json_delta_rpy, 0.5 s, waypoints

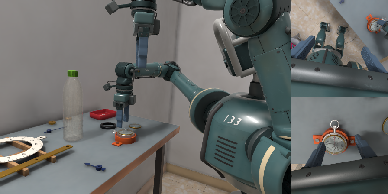R 392 -285 70, 0 -2 -100, -32 -95 1, 69. L 350 -44 317, 0 0 -100, 0 -100 0, 110. Base. Camera 391 535 330, -10 -98 -18, -99 9 6

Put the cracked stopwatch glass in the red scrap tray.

{"right": {"position": {"x": -13.7, "y": 25.4, "z": 0.0}, "rotation": {"roll": 0.5, "pitch": 0.2, "yaw": -4.0}}, "left": {"position": {"x": 0.0, "y": -0.1, "z": -0.8}}, "base": {"forward": 0.1, "left": 0.0, "turn_left": 0.0}}
